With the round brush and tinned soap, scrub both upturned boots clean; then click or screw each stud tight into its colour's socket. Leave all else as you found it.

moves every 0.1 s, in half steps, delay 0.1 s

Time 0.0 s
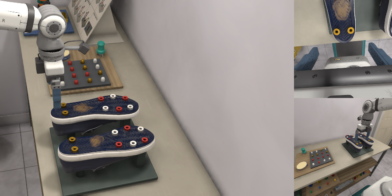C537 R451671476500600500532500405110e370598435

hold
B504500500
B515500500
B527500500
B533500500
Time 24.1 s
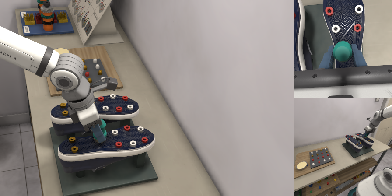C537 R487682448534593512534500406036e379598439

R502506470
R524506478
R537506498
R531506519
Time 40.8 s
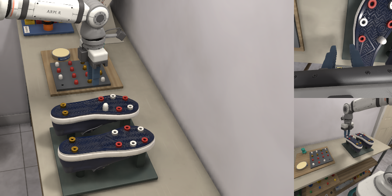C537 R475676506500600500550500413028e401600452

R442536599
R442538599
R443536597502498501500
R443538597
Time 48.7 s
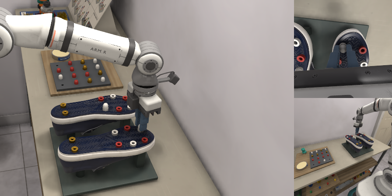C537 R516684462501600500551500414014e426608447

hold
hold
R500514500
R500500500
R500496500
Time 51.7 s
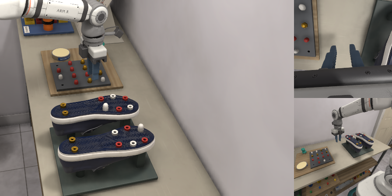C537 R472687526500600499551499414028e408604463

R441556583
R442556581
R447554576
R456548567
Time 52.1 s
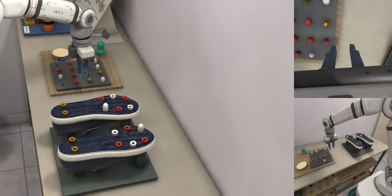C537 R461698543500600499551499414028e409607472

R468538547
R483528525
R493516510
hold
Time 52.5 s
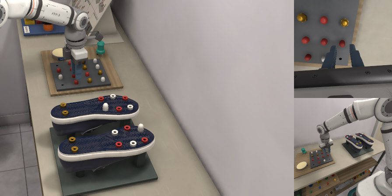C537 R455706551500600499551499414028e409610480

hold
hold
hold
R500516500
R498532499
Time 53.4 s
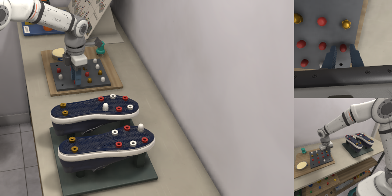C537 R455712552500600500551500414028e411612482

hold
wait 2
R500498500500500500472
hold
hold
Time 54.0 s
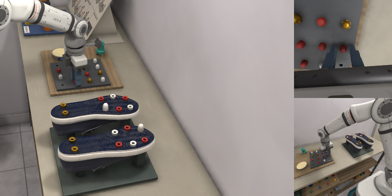C537 R455712552500600500551500414025e411612482

hold
hold
hold
R500492500
R500474500
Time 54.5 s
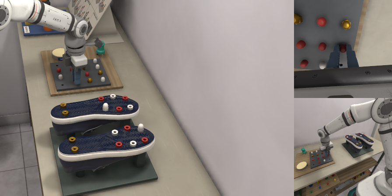C537 R455712552500600500551500414014e411612482

R508452488
R520436468
R535428446
R546430429
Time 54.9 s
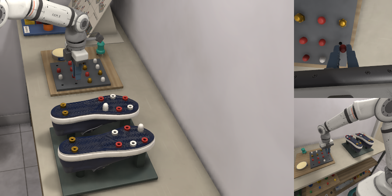C537 R457704549500600500551500414014e409609478

R552434417
R554438413
R556438414
R555438416
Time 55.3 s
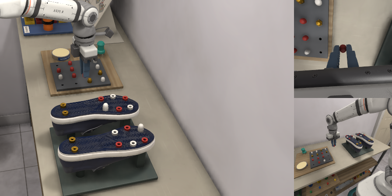C537 R467690533500600500551500414014e408605467

R556438414
R554440413
R558448410
R559462407
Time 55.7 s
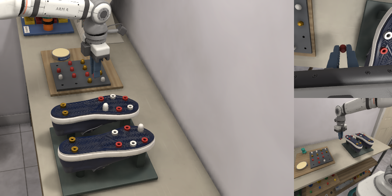C537 R478678516500600500551501414014e407603459

R563476404
R564490402
R565498400
R564502398
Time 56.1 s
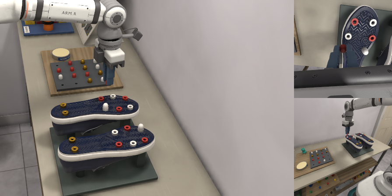C537 R490672497500600500551501414014e409602453

R564502398
R563502399
R565502400
R565504400
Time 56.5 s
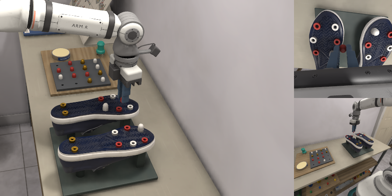C537 R503673476500600501551501414014e415604449

R563506404
R557510412
R543514430
R526518457
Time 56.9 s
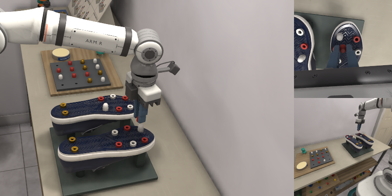C537 R516674457500600501551501414014e424607445

R512516481
hold
R501502498
R500500500
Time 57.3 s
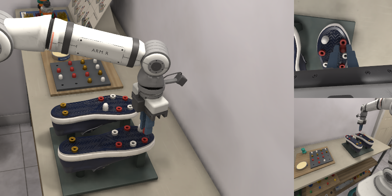C537 R519677451500600500551500414014e428608443

hold
R500502500
R500512500
R500524500
R500528500
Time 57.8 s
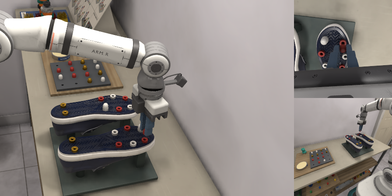C537 R519678451500600500551500414014e428608443

R500520500
R500516500
R500514500
R500516500
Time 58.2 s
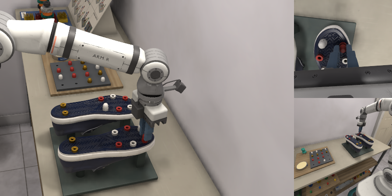C537 R519683451500600500551500414014e428609443

R500518500
R500526500
R500532500
R502532501
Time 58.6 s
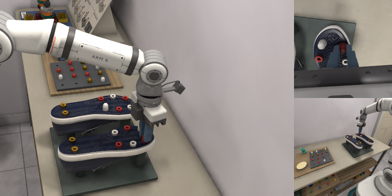C537 R519683451501600500551500414014e428609443

R502530501
R502516501
R502502501
R502500501
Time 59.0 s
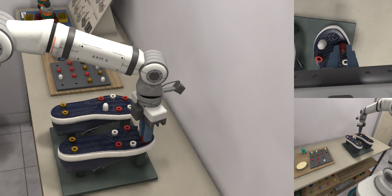C537 R519683451500600500551500414014e428609443

hold
hold
R502500501500500500514
hold
hold
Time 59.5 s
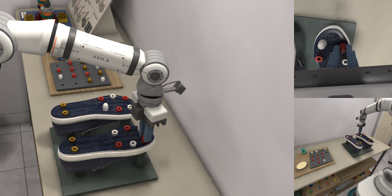C537 R519683451500600500551500414015e429609443

hold
R498498499
hold
R500488500
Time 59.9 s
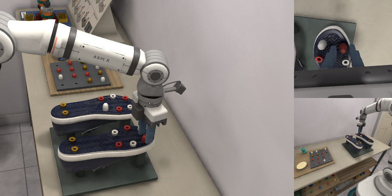C537 R519683451500600500551500414028e429609443

R500468500
R488456516
R464460545
R446472574
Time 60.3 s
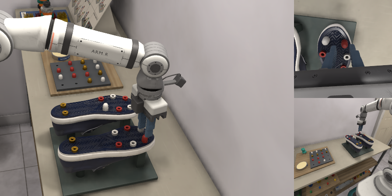C537 R518677453500600500551500414028e427608443

R434486588
R430496593
R429500594
R430500593
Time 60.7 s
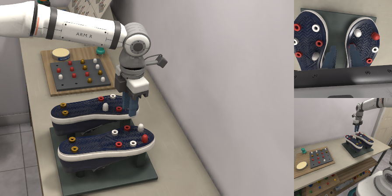C537 R505675471500600500551500414028e417604447

R430500593
R430500593
R429500594
R430504593
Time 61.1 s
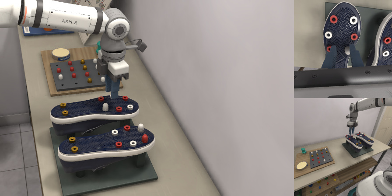C537 R491675490500600500551500414028e409602450

R432508593
R433518592
R433528590
R433538587
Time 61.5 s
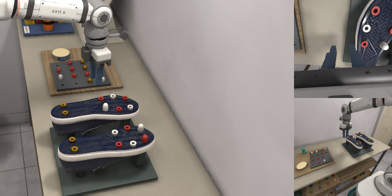C537 R477677508500600499551499414028e404601454

R435544586
R435546586
R436548584
R435546586
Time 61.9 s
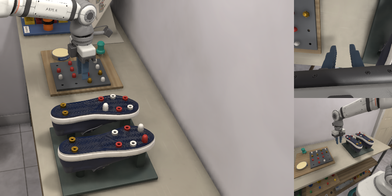C537 R463686526500600499551499414028e403602460

R435546586
R437546587
R436546584
R438544581
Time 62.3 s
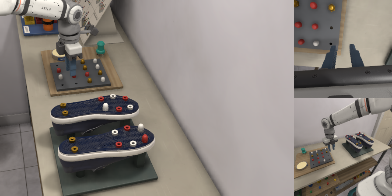C537 R451696543500600499551499414028e403604469

R442542576
R456538558
R472530538
R488520516
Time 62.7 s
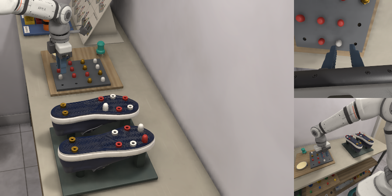C537 R440704557500600499551499414028e403609480

hold
hold
R500500500
hold
R500502500
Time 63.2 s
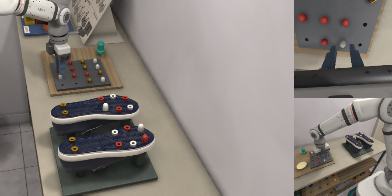C537 R439706558500600500551500414028e403609482

R500516500
R498532499
R498534499
R500522500
